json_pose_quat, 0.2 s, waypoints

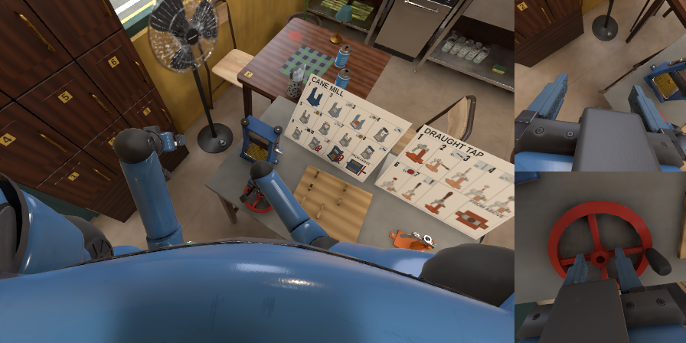R 404 12 825, 0 0 -100, -50 -86 0, 44. L 445 314 1125, 55 15 -82, 26 -97 0, 94. Base. Camera 91 4 1708, 43 3 -90, 7 -100 0
{"right": {"position": [0.404, 0.012, 0.825], "rotation": [0.001, 0.965, -0.261, -0.001], "gripper": 0.044}, "left": {"position": [0.445, 0.314, 1.125], "rotation": [0.040, -0.946, -0.125, -0.297], "gripper": 0.094}, "base": [0.000, 0.000, 0.000]}

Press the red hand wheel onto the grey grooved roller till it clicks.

{"right": {"position": [0.404, 0.011, 0.825], "gripper": 0.003}, "left": {"position": [0.446, 0.314, 1.124]}}
